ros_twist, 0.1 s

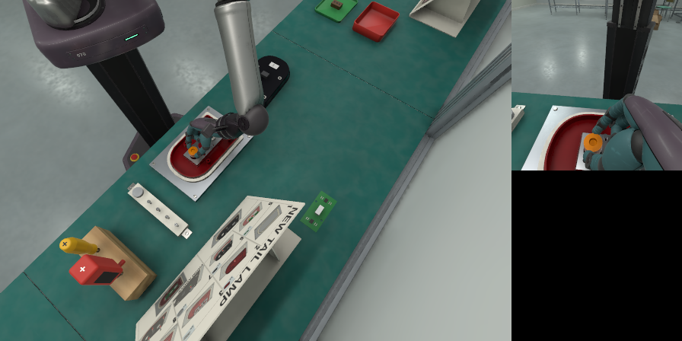R 371 104 54, 12 -56 -82, -98 -22 1, 13, tips 14 28 124, 15 66 125, 6 45 63, -10 43 56, -22 41 51. Base. Camera 773 98 753, -34 18 -92, 47 88 0

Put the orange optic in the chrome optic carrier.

twist: {linear: {x: 0.002, y: 0.000, z: -0.013}, angular: {x: 0.00, y: 0.00, z: 0.00}}
gripper: {position: 0.000}
thumb: {thumb_x: 0.000, thumb_y: 0.000, thumb_z: 0.000}
index: {index_x: 0.000, index_y: 0.000, index_z: 0.000}
middle: {middle_x: 0.000, middle_y: 0.000, middle_z: 0.000}
ring: {ring_x: 0.000, ring_y: 0.000, ring_z: 0.000}
little: {little_x: 0.000, little_y: 0.000, little_z: 0.000}
cmd_vel: {linear: {x: 0.000, y: 0.000}, angular: {z: 0.00}}
